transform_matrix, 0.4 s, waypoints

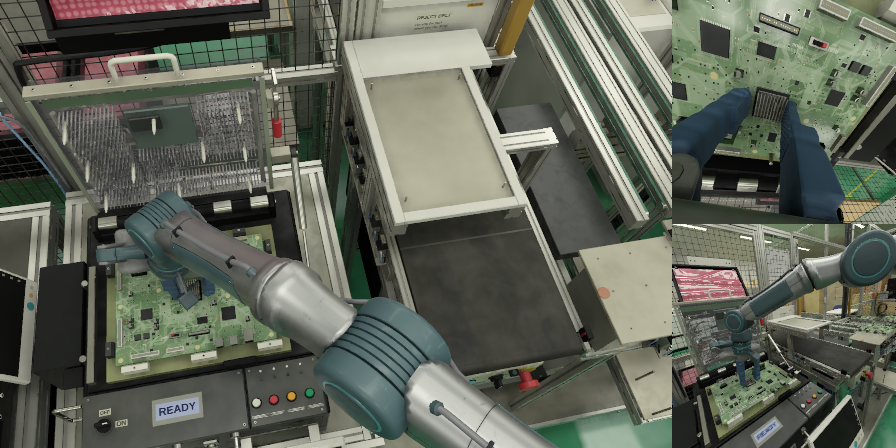R 633 519 929, 6 10 -99, 0 99 10, 41. Camera 219 367 1841, 47 -14 -87, -19 -98 5
matrix: -0.998 0.003 0.059 0.633 0.009 0.995 0.103 0.519 -0.058 0.104 -0.993 0.929; gripper: 0.041

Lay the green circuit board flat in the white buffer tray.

matrix: -0.999 -0.005 0.048 0.633 0.000 0.995 0.099 0.519 -0.048 0.099 -0.994 0.929; gripper: 0.001
